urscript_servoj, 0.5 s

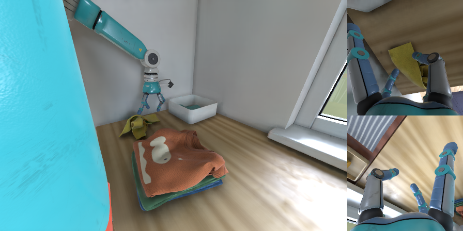R joints 80 73 -82 128 89 -76 -16, 361 -257 147, 0 1 -100, 3 100 1, 39, tips 0 -26 123, 90 0 114, 0 26 123, -96 0 108. L joints 66 97 -95 93 -77 56 -59, 368 585 71, -1 0 -100, 43 -90 -1, 44, tips 0 29 123, 96 0 109, 0 -29 123, -93 0 112. Torso joints 404. Base. Head 55 25. Camera 130 75 288, 52 74 -42, 82 -57 0
servoj([1.3930, 1.2661, -1.4264, 2.2403, 1.5488, -1.3268, -0.2781]) # right
rq_move(176) # right
set_thumb([0.000, -0.026, 0.123]) # right
set_index([0.090, 0.000, 0.114]) # right
set_middle([0.000, 0.026, 0.123]) # right
set_ring([-0.096, 0.000, 0.108]) # right
servoj([1.1481, 1.6859, -1.6660, 1.6174, -1.3490, 0.9837, -1.0284]) # left
rq_move(166) # left
set_thumb([0.000, 0.029, 0.123]) # left
set_index([0.096, 0.000, 0.109]) # left
set_middle([0.000, -0.029, 0.123]) # left
set_ring([-0.093, 0.000, 0.112]) # left
set_torso([0.404])
set_base([0.000, 0.000, 0.0000])
set_head([0.9582, 0.4352])

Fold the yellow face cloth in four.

servoj([1.3922, 1.2657, -1.4269, 2.2398, 1.5479, -1.3262, -0.2784]) # right
set_index([0.095, 0.000, 0.110]) # right
set_ring([-0.097, 0.000, 0.108]) # right
servoj([1.1574, 1.6652, -1.7110, 1.5825, -1.3278, 0.9532, -0.7985]) # left
rq_move(161) # left
set_thumb([0.000, 0.030, 0.123]) # left
set_middle([0.000, -0.030, 0.123]) # left
set_ring([-0.096, 0.000, 0.108]) # left
set_base([0.000, 0.000, 0.0005])
